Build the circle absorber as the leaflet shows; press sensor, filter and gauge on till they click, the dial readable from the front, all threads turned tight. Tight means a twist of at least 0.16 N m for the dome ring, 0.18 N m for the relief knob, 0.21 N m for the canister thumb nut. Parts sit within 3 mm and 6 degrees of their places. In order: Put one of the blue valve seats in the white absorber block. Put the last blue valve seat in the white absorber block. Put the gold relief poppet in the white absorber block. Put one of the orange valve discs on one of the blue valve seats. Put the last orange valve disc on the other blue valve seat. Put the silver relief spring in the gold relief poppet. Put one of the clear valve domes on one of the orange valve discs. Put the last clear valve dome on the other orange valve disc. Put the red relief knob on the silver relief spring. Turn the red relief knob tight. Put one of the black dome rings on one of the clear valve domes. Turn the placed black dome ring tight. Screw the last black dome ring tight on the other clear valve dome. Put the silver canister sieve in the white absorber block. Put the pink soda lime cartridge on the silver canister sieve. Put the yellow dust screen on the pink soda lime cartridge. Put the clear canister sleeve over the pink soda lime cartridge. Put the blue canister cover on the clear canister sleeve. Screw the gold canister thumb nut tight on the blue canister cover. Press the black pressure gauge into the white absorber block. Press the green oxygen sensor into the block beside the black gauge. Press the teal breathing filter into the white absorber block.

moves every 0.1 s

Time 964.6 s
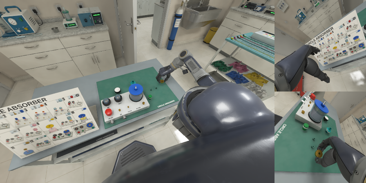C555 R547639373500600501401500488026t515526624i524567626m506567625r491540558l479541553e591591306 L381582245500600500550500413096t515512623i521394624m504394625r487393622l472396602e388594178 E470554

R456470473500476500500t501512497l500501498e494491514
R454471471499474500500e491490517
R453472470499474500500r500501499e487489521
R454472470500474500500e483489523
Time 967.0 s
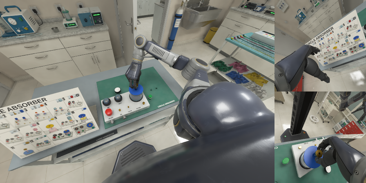C555 R496614342503600496454498411025t515527624i524567626m506567625r490543556l478542551e567576332 L381582245500600500550500413096t515512623i521394624m504394625r487393622l472396602e388594178 E470554

hold
R500501500
hold
R501499499
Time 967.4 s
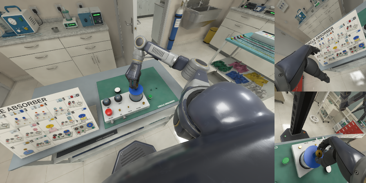C555 R496615342503600496454498411025t515527624i524567626m506567625r490543556l478542551e567577332 L381582245500600500550500413096t515512623i521394624m504394625r487393622l472396602e388594178 E470554

hold
R501500499
R501502499
R501505499
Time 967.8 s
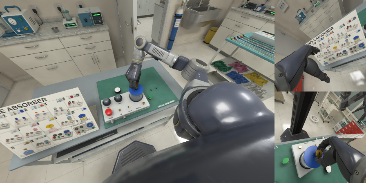C555 R496615342503600496454498411025t515527624i524567626m506567625r490543556l478542551e567577332 L381582245500600500550500413096t515512623i521394624m504394625r487393622l472396602e388594178 E470554

R501506500
R500505500t502511498i499492498
R500503499
hold
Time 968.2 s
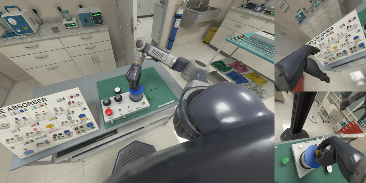C555 R496617342503600496454498411025t515527624i524567626m506567625r490543556l478542551e567578332 L381582245500600500550500413096t515512623i521394624m504394625r487393622l472396602e388594178 E470554

hold
R501500500500508500500t501514497i499491498m499494498
R501500500500516500500t501514496i499491497e513502493
R501501499500519500500
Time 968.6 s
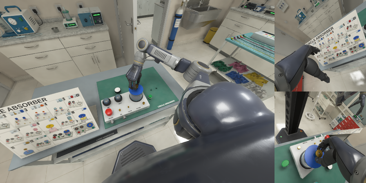C555 R496617342503600496442498419025t515527624i524566625m505566625r490543556l478542551e570579330 L381582245500600500550500413096t515512623i521394624m504394625r487393622l472396602e388594178 E470554

R501500499500519500500t502513497m500495498
R501500500500519501500t502515497i498491498m500494498
R501500500500519501500t503516496i498490498e516504489
R501500500500519500500
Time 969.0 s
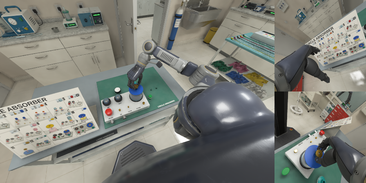C555 R496617342501600495421498439024t515527625i524566626m505566625r490543556l478542551e577581326 L381582245500600500550500413096t515512623i521394624m504394625r487393622l472396602e388594178 E470554

R501501499500517500500t501512497i499492498m500495498
R498502497503511500500t500504499i500497499m500498499
R495503495505504500500t500499500i500501500m500501500
R493504494504500501500t500499500i500503500m500503500
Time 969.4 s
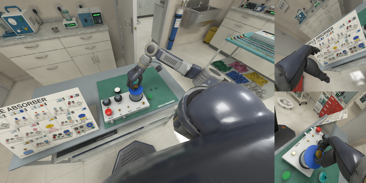C555 R495618342501600499413500450027t515523625i524565625m505566624r490543556l478542551e580582322 L381582245500600500550500413096t515512623i521394624m504394625r487393622l472396602e388594178 E470554

R492504492t501499500i500505500m500505501
R494502485t501500499i500505500m500505500
R496501479t501499499i500508500m500507500r500498504l500498504
R491500479t502504499r500499504l500499503e498499501
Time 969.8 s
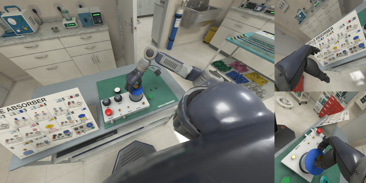C555 R492619336500600500413500450048t515510625i524574625m505574625r490542558l478541553e581584321 L381582245500600500550500413096t515512623i521394624m504394625r487393622l472396602e388594178 E470554

R483499485t502507499m501504500r500498507l501498505
R479499497t500510499r500499504l500500503
R480500508t496510499r500500503l500500503
R489500516t494506499r500500502l500500502
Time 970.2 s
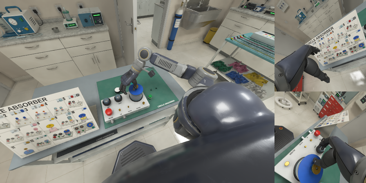C555 R485619336500600500413500450039t520522623i524576625m506576625r490541563l478540557e577583325 L381582246500600500550500413096t515512623i521394624m504394625r487393622l472396602e388594179 E470554

R500501521t492501500r500500502
R511501518t493496500r500500502l500500501
R519501511t495492501r500500502l500500501e509498495
R523501500t498490502
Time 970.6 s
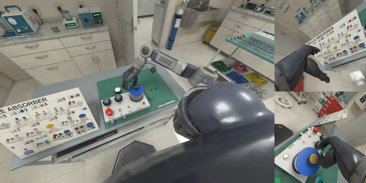C555 R488619342500600500413500450036t510525623i524576625m506576625r490541565l478540558e577582325 L381582245501600500550500413096t515512623i521394624m504394625r487393622l472396602e389594178 E470554

R521500489t502489502
R512500480t507493501
R501500477t510498501l501499501
R490499481t510504501
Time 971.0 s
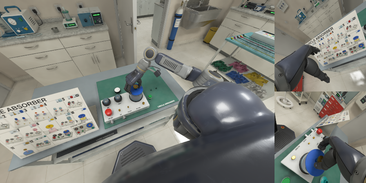C555 R492620335500600500413500450054t514508625i524576625m506576625r490541566l479539559e581584321 L381582245500600500550500413096t515512623i521394624m504394625r487393622l472396602e388594178 E470554

R482499488t507508500
R479500500t502510500e485495513
R482500510t497511499
R492500518t492508499
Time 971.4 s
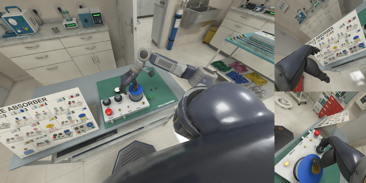C555 R485619337500600500413500450039t525522624i524576625m506576625r490541566l479539560e576583326 L381582246500600500550500413096t515512623i521394624m504394625r487393622l472396602e388594179 E470554

R502501522t490502500
R513501518t488495501
R522502510t491489502
R525502498t496485502
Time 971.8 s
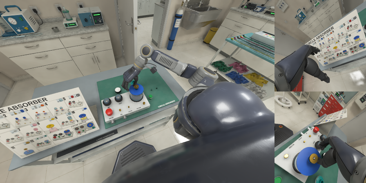C555 R490619342500600500413500450037t507525623i524576625m506576625r490541566l479539560e577583324 L381582245501600500550500413096t515512623i521394624m504394625r487393622l472396602e389594178 E470554

R520501487t501485501
R509500479t507490501e510501492
R498500477t510497501e504499497
R488500482t510504501
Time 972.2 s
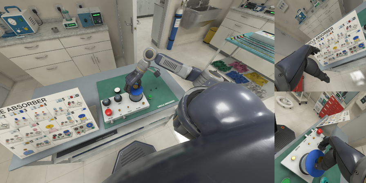C555 R491620335500600500413500450056t513505624i524576625m506576625r490541566l479539560e581584321 L381582245500600500550500413096t515512623i521394624m504394625r487393622l472396602e388594178 E470554

R481500491t507509500
R480499502t503513500
R483500513t497514500
R494500519t493509500
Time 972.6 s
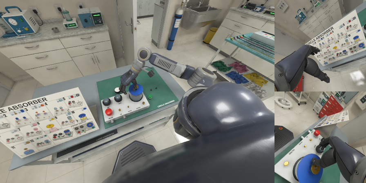C555 R484620337500600500413500450039t525522624i524576625m506576625r490541566l479539560e576584326 L381582246500600500550500413096t515512623i521394624m504394625r487393622l472396602e388594179 E470554

R505501522t490502500
R516501516t489495500
R523502506t492490501e513499492
R523501494t497487501e515499490
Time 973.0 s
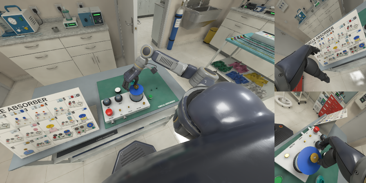C555 R490620342500600500413500450038t507523623i524576625m506576625r490541566l479539560e578583324 L381582245501600500550500413096t515512623i521394624m504394625r487393622l472396602e389594178 E470554

R518500484t503488501
R507500478t508493501
R495500477t511499501
R485499484t510505501
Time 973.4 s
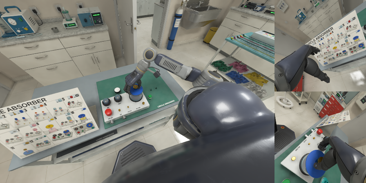C555 R491620335500600500413500450055t515506624i524576625m506576625r490541566l479539560e581584321 L381582245500600500550500413096t515512623i521394624m504394625r487393622l472396602e388594178 E470554

R479499494t506510500
R480500506t501512500
R487500515t497510500e486494512
R498500520t492506500
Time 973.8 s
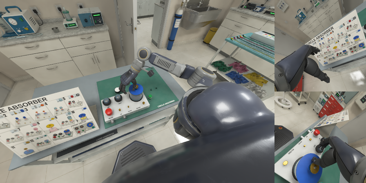C555 R484620338500600500413500450038t524524624i524576625m506576625r490541566l479539560e576583326 L381582246500600500550500413096t515512623i521394624m504394625r487393622l472396602e388594179 E470554

R509501520t489499500
R518502514t490494500
R524502504t493489501
R522501491t499487501
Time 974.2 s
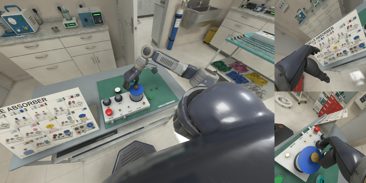C555 R491620342499600500413500450040t506522623i524576625m506576625r490541566l479539560e578583324 L381582245500600500550500413096t515512623i521394624m504394625r487393622l472396602e388593178 E470554

R517499483t506496502i499496500m500497501
R514496493t510501501i499495500m500496500e509497494
R511493507500497499500t509503501i500495500m500495500
R506495509500482499500t504507500i500498500m500498500r500500499
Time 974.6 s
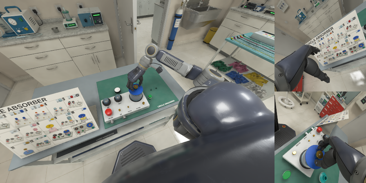C555 R496618342500600501416501446039t514517624i524571625m506572625r490541566l479539560e581583322 L381582245500600500550500413096t515512623i521394624m504394625r487393622l472396602e388594178 E470554

R502498504500467500500t502512498i500496499m500496499r500500497l500500498
R500499501500460500500t501503500i500499500m500499500r500499500l500501500e469490523
R500499499500458500500t500502500i500498500m500498500l500501500
R501500498500458500500t500498501i500502501m500501501r500500501l500500501e468476522
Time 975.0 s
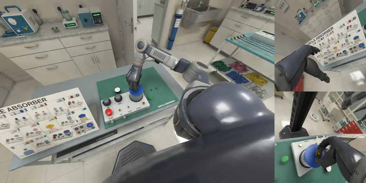C555 R496618342499600500462500407031t515524624i524569625m506570625r490540566l479540559e569579330 L381582245500600500550500413096t515512623i521394624m504394625r487393622l472396602e388594178 E470554

R501499498500465500500t500499500i500501500e477463518
R501499500500499499500t500501500m500500501e501476504
R501500500500531500500t500501500i500499500m500499500e525498489
R502500499500528501500
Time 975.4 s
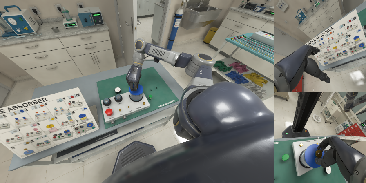C555 R496619342500600500456500410031t515524624i524570625m506570626r490540566l479539560e570570332 L381582245501600500550500413096t515512623i521394624m504394625r487393622l472396602e389594178 E470554

R502499499500511501500
hold
hold
hold
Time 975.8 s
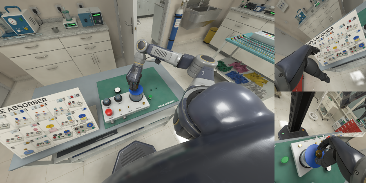C555 R496619342500600500452500412030t515524624i524569626m506569626r490540566l479539560e572571331 L381582245500600500550500413096t515512623i521394624m504394625r487393622l472396602e388594178 E470554

hold
R501499499500507500500t500505500i500495500m500494500
R501500499500515500500
R501500499500522500500t500499500i500494500m500497500e518503489
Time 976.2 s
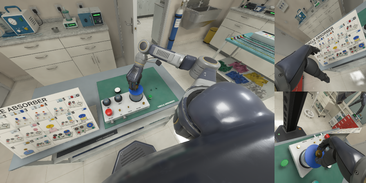C555 R496618342500600500439500421027t514525625i524566626m506567626r490540566l479539560e574572329 L381582245500600500550500413096t515512623i521394624m504394625r487393622l472396602e388594178 E470554

R501500499500527500500t501508498i499496499m500495498
R501500500500529500500t503523493i498491497m499489495r500500498l500500498e523501484
R501499501500530500500t504535486i498485494m499483492r500500497l501500497
R501499500501530500500t505537484i498483493m499481491
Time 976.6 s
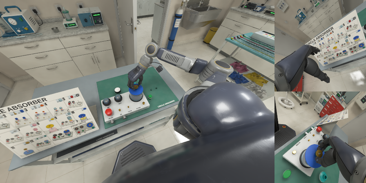C555 R496618342501600500414500449023t515528624i524565625m506566626r490540564l479539558e584572323 L381582245500600500550500413096t515512623i521394624m504394625r487393622l472396602e388594178 E470554

R501499500501530501500i497481493r500500497l501501497e521496482
R501499500500530501500r500500497
R500499500500528500500m499481491l500500498
R500499500500521500500r500500497l500500498
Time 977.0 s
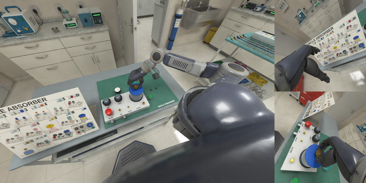C555 R496618342500600500400500495022t515528624i524565625m505566625r491540560l479540555e591570316 L381582245500600500550500413096t515512623i521394624m504394625r487393622l472396602e388594178 E470554

R501499500500514500500e506490495
R500499500500511500500r500501497l500501498
R500499500500510500500
R501499500501510500500
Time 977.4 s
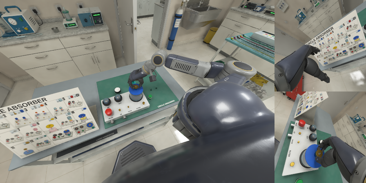C555 R496618342500600500401500512022t515528624i524565625m505565625r491541557l479541552e594567314 L381582245500600500550500413096t515512623i521394624m504394625r487393622l472396602e388594178 E470554

R501499500501511500500r499501499l500501499
R501499500500518500500
R501499500500526500500
R501499500500530500500r500501499l500500499
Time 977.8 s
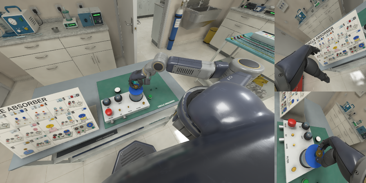C555 R496618342500600500409500541022t514528624i524565625m505566625r490542557l478542552e595563312 L381582245500600500550500413096t515512623i521394624m504394625r487393622l472396602e388594178 E470554

R501499501500531500500
R501499501500531500500
R501499501500531500500e489502513
R502499501500531500500
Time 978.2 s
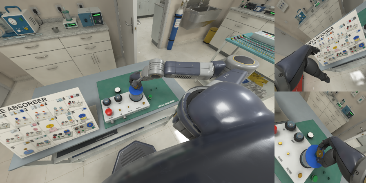C555 R495618342500600500432500573022t510528623i524564625m505566625r490542556l478542551e593562316 L381582245500600500550500413096t515512623i521394624m504394625r487393622l472396602e388594178 E470554

R502499501500531500500t510536485r500501500
R503499502500531499500
R503499502500530499500t514536485m500479491e471502524
R504499501501524499500
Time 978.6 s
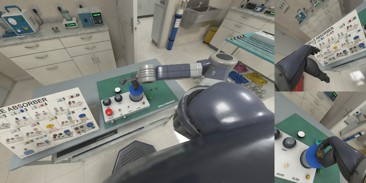C555 R495619342499600500473500596021t506528623i525562625m505567625r490543556l478542551e583565325 L381582245500600500550500413096t515512623i521394624m504394625r487393622l472396602e388594178 E470554

R504499501501516499500t517536484
R505499501500513499500
R505499501499512499500t519537484
R503499500499511499500
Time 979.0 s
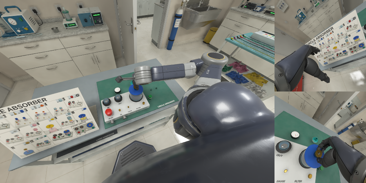C555 R496619342499600501490499599021t509528624i525565625m505563625r490543556l478542551e577566328 L381582245500600500550500413096t515512623i521394624m504394625r487393622l472396602e388594178 E470554

R500499499499513499500t517537483i496480492m501485492
R500499499500520499500e475502514
R500499499500525500500e470498515
R498499498500517501500t519537483i496479492m499487495
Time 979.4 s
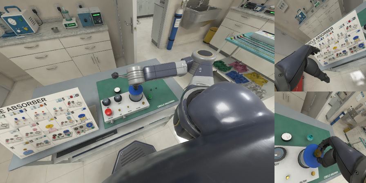C555 R496618342500600501518499598018t508530623i525565625m507560623r490543556l478542551e568566333 L381582245500600500550500413096t515512623i521394624m504394625r487393622l472396602e387594178 E470554

hold
hold
Rt520536483i495477491m499490495
R499499499500500500500
hold
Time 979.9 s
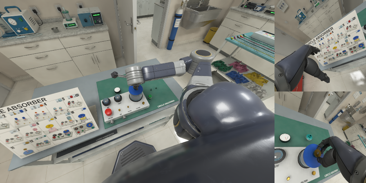C555 R497618342500600501520499598017t509530623i526565625m506558623r490543556l478542551e567566334 L381582245500600500550500413096t515512623i521394624m504394625r487393622l472396602e387594178 E470554

Rt521536483i495476490m500492496
hold
Rt517531486i494479491m500494497
Rt507513497i496491498m500499500
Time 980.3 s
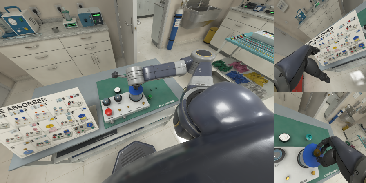C555 R497618342500600501520499598016t511530623i527566625m506556622r490543556l478542551e567566334 L381582245500600500550500413096t515512623i521394624m504394625r487393622l472396602e387594179 E470554

Rt499499500i499500500m500503501
Rt499498500i502501500m500504501
Rt500497500i501502500m500505501
R498500499t501497499i500504499m500505500
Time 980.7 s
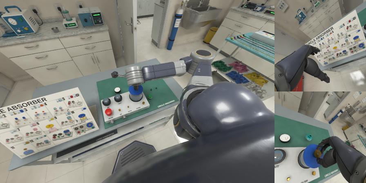C555 R497618342500600501520499598023t508526624i526567626m506561623r490543556l478542551e567566334 L381582245500600500550500413096t515512623i521394624m504394625r487393622l472396602e388594178 E470554

Rt504496500i499504500m500507501r500498503l500499503
Rt506497501i498502500m501508502r500497504
Rt505499501r500498506l501498506
Ri499499500
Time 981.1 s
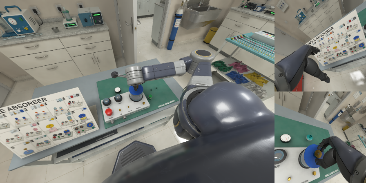C555 R497618342500600501520499598033t514522624i524571625m506570625r490540560l478540554e567566334 L381582245500600500550500413096t515512623i521394624m504394625r487393622l472396602e388594178 E470554

Rt501501500l500500503
Rt500501500r500500502l500500502
Rr500500502
Ri500501500r500500502
Rr500500502l501500501
R501500499500499500500
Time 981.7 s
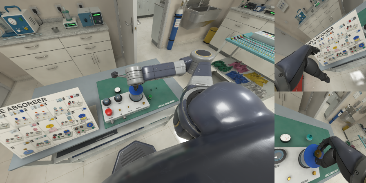C555 R497618342500600501520499598032t515523624i524571625m506570625r490540565l479539559e567566334 L381582245500600500550500413096t515512623i521394624m504394625r487393622l472396602e388594178 E470554

R499499499499482500500
R498499500499461500500e542489478
R499499500500451500500
R501499499500450500500e551490463
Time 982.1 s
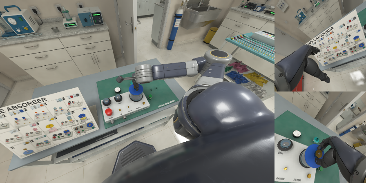C555 R496618342501600499473501596032t515523624i524571625m506570625r490540566l479539559e581563326 L381582245500600500550500413096t515512623i521394624m504394625r487393622l472396602e388593178 E470554

R501499499500454501500e539483466 Le500500500
R500499499500459501500e524465475
R500499499500462501500e510450483
R500498500500465501500e502457489
